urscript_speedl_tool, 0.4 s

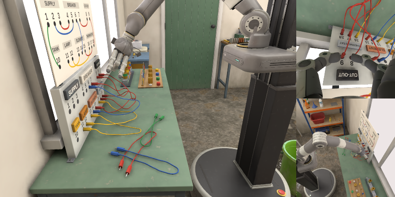R -204 277 1001, -53 84 -16, 23 -4 -97, 25, tips 0 -25 158, 30 125 157, 0 23 160, -30 125 157. Camera 479, -2 41 91, 100 4 0

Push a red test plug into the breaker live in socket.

speedl(in_tool([0.030, 0.153, -0.088, -0.02, 0.01, 0.01]), a=5)
rq_move(217)
set_thumb([0.000, 0.000, 0.000])
set_index([0.000, 0.000, 0.000])
set_middle([0.000, 0.000, 0.000])
set_ring([0.000, 0.000, 0.000])
